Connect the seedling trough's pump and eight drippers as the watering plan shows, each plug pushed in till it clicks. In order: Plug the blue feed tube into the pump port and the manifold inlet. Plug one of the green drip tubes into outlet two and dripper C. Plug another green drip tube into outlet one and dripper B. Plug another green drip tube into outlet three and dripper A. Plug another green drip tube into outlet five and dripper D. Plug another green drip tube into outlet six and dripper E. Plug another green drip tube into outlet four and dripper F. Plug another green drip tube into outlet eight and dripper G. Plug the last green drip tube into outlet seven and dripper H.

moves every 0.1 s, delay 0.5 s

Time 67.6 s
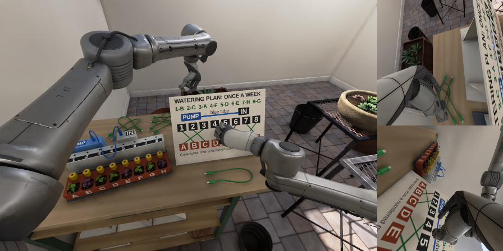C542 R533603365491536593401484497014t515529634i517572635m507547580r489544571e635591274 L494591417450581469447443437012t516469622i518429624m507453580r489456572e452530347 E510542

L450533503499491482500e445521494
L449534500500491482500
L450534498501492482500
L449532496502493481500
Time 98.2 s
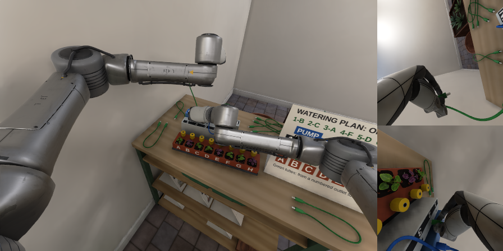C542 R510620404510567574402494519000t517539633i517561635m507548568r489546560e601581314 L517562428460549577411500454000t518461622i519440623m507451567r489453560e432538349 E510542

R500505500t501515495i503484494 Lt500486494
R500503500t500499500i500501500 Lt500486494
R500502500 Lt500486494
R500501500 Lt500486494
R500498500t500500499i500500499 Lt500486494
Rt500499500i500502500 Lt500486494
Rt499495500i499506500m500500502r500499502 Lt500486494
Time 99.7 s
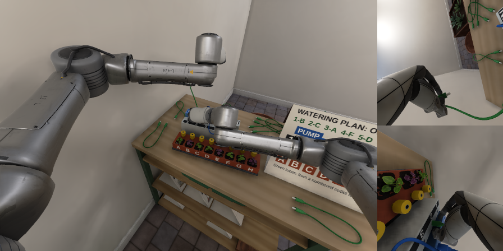C542 R509620401510567573402494519014t515529633i516572635m507547572r489545566e601582313 L517562428460549577411500454000t518461622i519440623m507451567r489453560e432538348 E510542

R505488462499498503500m500500502 L503496472498493516500t501479490i504518489
R523487476500497506500m500500502 L500496465499494514500t502476488i505521487e519485497
R541486488501496509500 L497499460501495511500t502474486i504523484
R552488499503496509500 L494505458503497505500t503471484i506526482
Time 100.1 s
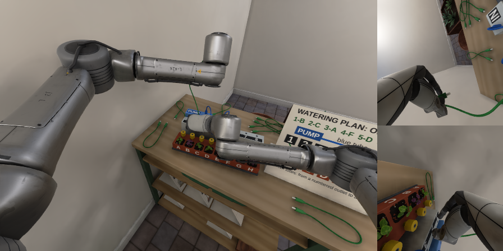C542 R507617384510567574402494519015t515529634i516573635m507547577r489543571e606584309 L518562424450545574414487450000t518461622i519440623m507451567r489453560e437535348 E510542

R554491505505498508500 L493513459503499499500t503471484
R553495510508501506500 L491524461504501494500t503471484
R550497511510503504500 L492533462505503491500t503471484
R546500511511505503500 L494540463505504490500t503471484e487531504
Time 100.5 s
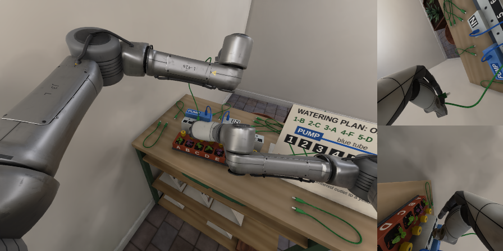C542 R512612370504567574402488516014t515529634i516573635m507547579r489543571e614585303 L519561412436534569423470444000t518461622i519440623m507451567r489453560e446529347 E510542

R543501511510506502500 L497544465504504490500t503471484e492533503
R539501510509506501500 L499547469504504491500t503471484e497534502
R537501509508506500500 L501549472503505491500t503471484
R535501508507506499500 L501549475503505492500t503471484
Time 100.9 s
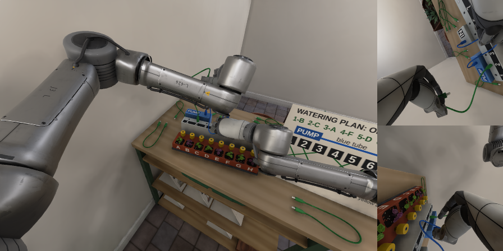C542 R534608373496561579404477513014t515529634i516573635m507547580r489543571e631584285 L516567396437532571422475443000t518461622i519440623m507451567r489453560e442531348 E510542

R533501507506506499500 L501550477503504494500t503471484
R533499507504505500500 L501550482502504495500t503471484e501536497
R533497506503504500500 L500549489501504496500t503471484e500531496
R528495505502503500500 L496541500501503498500t503471484
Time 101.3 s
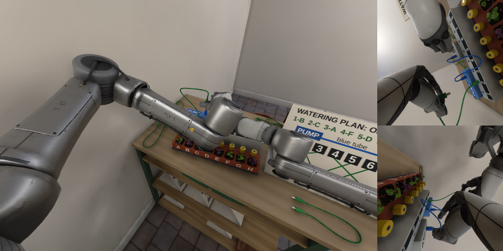C542 R551608378500550586405472516014t515529634i516573635m507547580r489543571e636591271 L516586383447535577416490447000t518461622i519440623m507451567r489453560e438544349 E510542

R522494504501503501500 L491531510t502472485i505525483
R514493502 L489520517t502472485
R507494500 L489512517t501476488i504521487
L493505511500501499500t501480490i503517490r500499499
